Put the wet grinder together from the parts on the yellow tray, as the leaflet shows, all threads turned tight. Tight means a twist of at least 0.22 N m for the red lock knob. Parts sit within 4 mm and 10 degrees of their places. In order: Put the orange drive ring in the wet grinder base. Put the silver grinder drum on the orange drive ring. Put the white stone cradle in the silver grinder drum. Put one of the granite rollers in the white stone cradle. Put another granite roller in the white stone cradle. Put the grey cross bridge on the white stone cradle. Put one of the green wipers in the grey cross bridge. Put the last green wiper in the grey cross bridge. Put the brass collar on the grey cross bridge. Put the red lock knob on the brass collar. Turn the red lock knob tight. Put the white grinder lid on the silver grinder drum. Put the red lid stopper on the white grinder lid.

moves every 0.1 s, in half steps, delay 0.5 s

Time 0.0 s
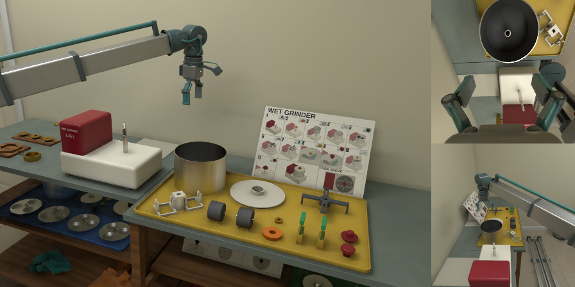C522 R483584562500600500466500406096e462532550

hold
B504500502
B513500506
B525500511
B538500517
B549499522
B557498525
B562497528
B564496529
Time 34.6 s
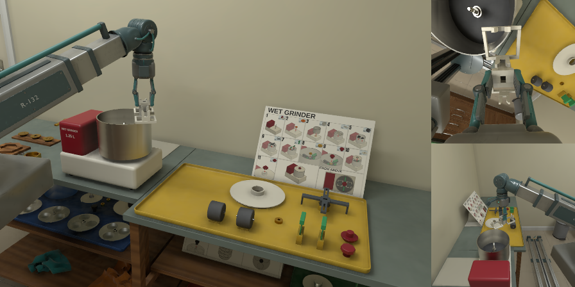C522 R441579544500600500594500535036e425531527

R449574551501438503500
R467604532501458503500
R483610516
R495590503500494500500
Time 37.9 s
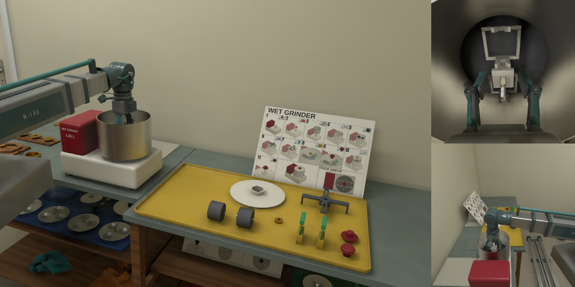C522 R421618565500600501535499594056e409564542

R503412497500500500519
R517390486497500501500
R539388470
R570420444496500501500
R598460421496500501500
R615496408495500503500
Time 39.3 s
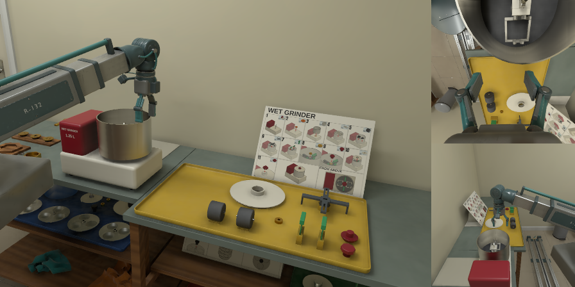C522 R449596542498600497535504594075e437546524

R612552409496500501500
R611556411496500501500
R609560412494500500500
R606572416494500500500
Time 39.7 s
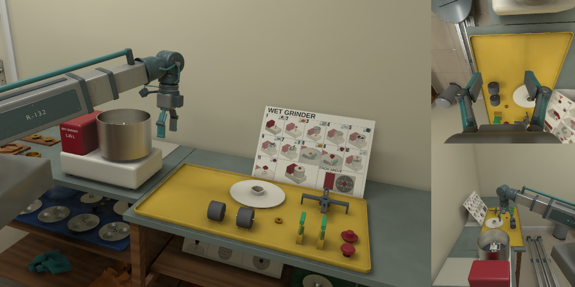C522 R470604525497600494534507594075e455553512

R597582423
R575592440496500501500
R553592458
R529576475
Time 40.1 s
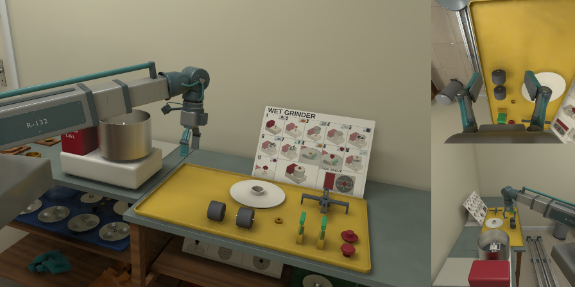C522 R487612511496600492534509594075e468559503

R514554490
R503528497
hold
hold
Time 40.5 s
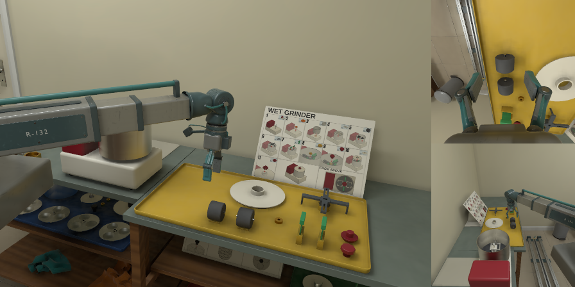C522 R506628497495599489534512593075e486574492

hold
hold
hold
R499516502
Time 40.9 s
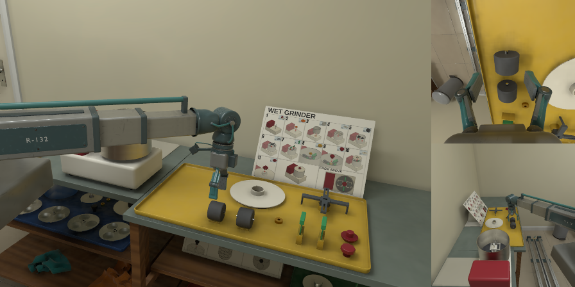C522 R508637494495599488534513593075e488580491

R499532502
R499558502
R500572500
R500570500
R500556500
R500532500
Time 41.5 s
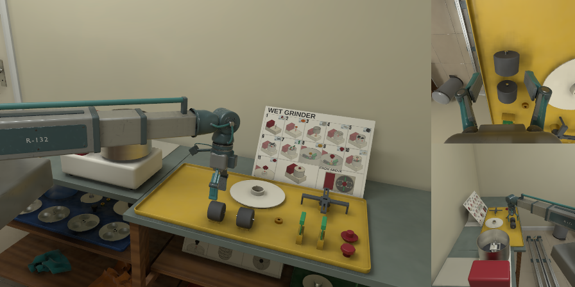C522 R508639494496599488534513593075e488582491

hold
hold
R500500500501500498460
R500500500501500498460
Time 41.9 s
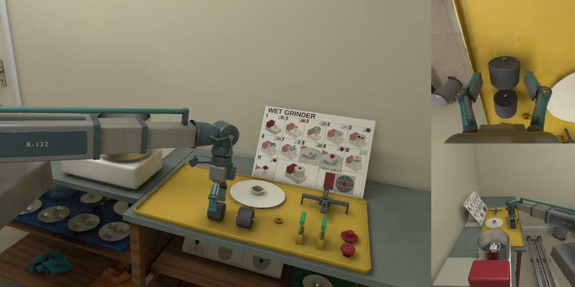C522 R508650494495599488534513593075e488592491

R500500500500500500460
R500500500500500500460
R500500500500500500460
R500500500500500500490
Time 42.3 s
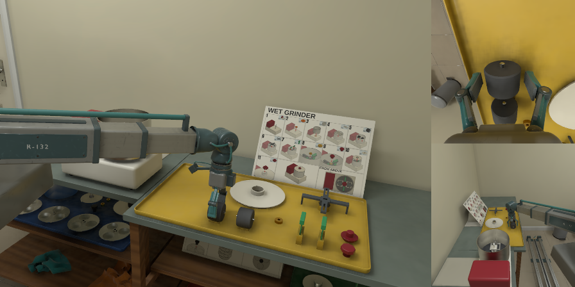C522 R508653494495599488534513593075e488594491

R500500500500500500490
R500500500500500500490
hold
hold
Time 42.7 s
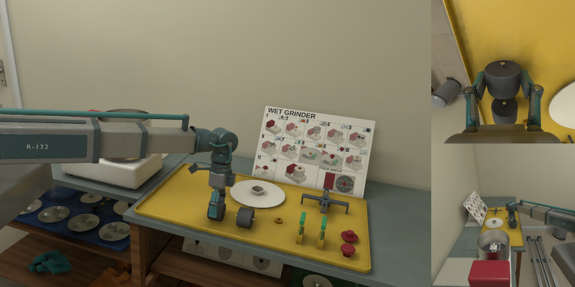C522 R508653494496599488534513593059e487594491

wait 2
R500488500
R499470502
R494438505
R486408512
R466386527502500501500
R448378545
R431382560503500499500
R419390571504500499500
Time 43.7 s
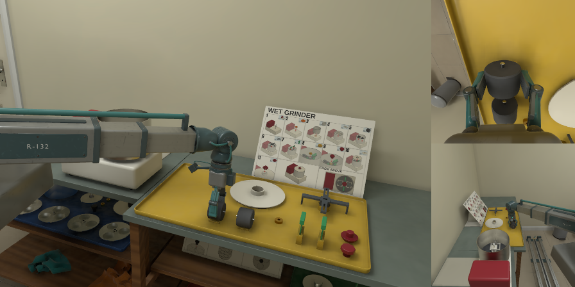C522 R508650495496599488534512593059e487590492

R411400577504500499500
R406406580504500499500
R404410581504500499500
R403412583504500499500
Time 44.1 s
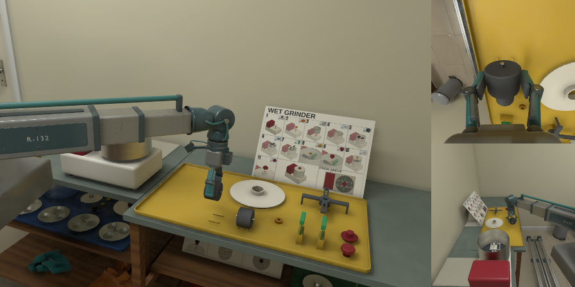C522 R502631500496599489534512593059e480573497

R402414585504500499500
R402418585504500499500
R400422586506500500500
R397426587506500500500
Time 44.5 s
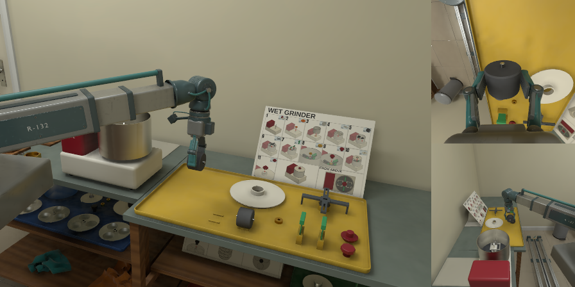C522 R486613514497600491534509593059e465558507

R394432591506500500500
R391442594504500499500
R390460598504500499500
R391484596504500499500
